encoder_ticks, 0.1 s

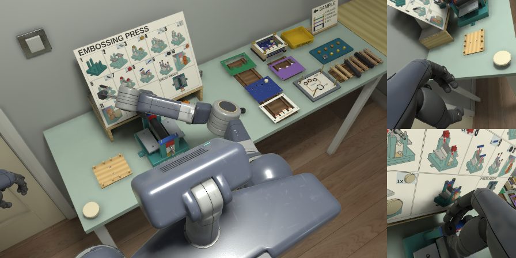R joints 13 77 -71 68 33 -104 87, 621 -120 141, 0 0 -100, 71 -70 0, 14, tips 3 31 122, 24 59 124, 7 61 124, -10 43 56, -22 42 51. L joints 72 85 -71 78 112 -85 -53, 483 356 202, 0 0 -100, -50 87 0, 33, tips 15 -23 124, 24 -71 126, 6 -71 126, -10 -40 66, -22 -39 59. Torso joints 529. Base. Camera -151 131 1124, 50 -31 -81, -52 -85 0
2191,2930,1240,2826,2420,869,3043,14,3,31,122,24,59,124,7,61,124,-10,43,56,-22,42,51,2871,3019,1235,2936,3317,1079,1445,33,15,-23,124,24,-71,126,6,-71,126,-10,-40,66,-22,-39,59,529,0,0,2048

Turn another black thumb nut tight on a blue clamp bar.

2185,2931,1243,2818,2422,868,3046,19,5,28,122,24,62,124,8,64,124,-10,44,55,-21,41,51,2872,3019,1236,2937,3317,1079,1444,33,15,-23,124,25,-71,125,6,-71,126,-10,-40,66,-21,-39,59,529,0,0,2048
